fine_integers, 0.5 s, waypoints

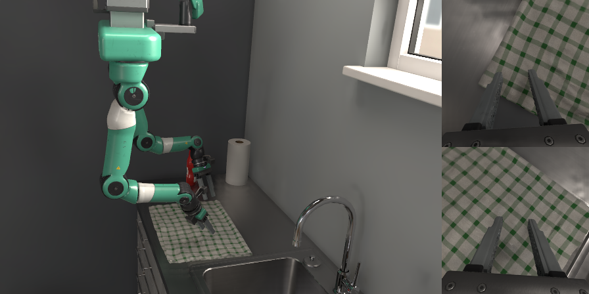R 288 -101 60, 48 35 -81, 59 -81 0, 40. L 363 184 60, 24 -35 -91, -83 -56 0, 40. Base. Camera -96 -1592 927, 26 91 -33, 97 -25 6
28807,-10081,5956,-26769,-8705,-8761,4000,36275,18414,6018,25477,-13516,5625,4049,0,0,0

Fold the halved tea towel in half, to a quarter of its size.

28873,-10070,5970,-26773,-8707,-8768,4000,36331,18426,6048,25471,-13517,5639,4049,1496,2885,-2052
